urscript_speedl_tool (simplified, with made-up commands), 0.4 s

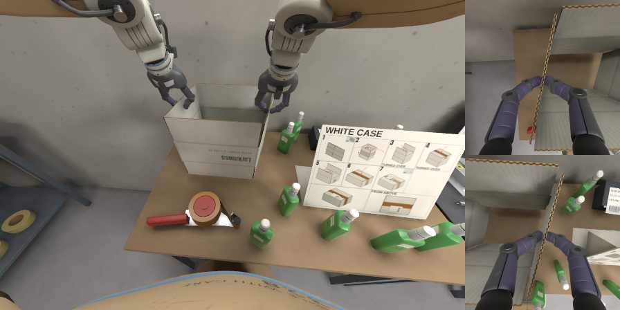R 113 267 426, 4 91 40, 100 0 -9, 0, tips 0 -7 146, 0 10 146. L -161 267 452, 4 91 41, 100 0 -9, 0, tips 0 9 146, 0 -8 147. Base. Head 4 48. Camera 564, 0 75 66, 100 0 0

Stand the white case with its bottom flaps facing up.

right: speedl(in_tool([-0.023, 0.001, -0.012, 0.00, 0.00, 0.00]), a=5)
right: rq_move(255)
right: set_thumb([0.000, 0.000, 0.000])
right: set_index([0.000, 0.000, 0.000])
left: speedl(in_tool([-0.024, 0.001, -0.013, 0.00, 0.00, 0.00]), a=5)
left: rq_move(255)
left: set_thumb([0.000, 0.000, 0.000])
left: set_index([0.000, 0.000, 0.000])
set_base([0.000, 0.000, 0.000])
set_head([0.00, 0.00])
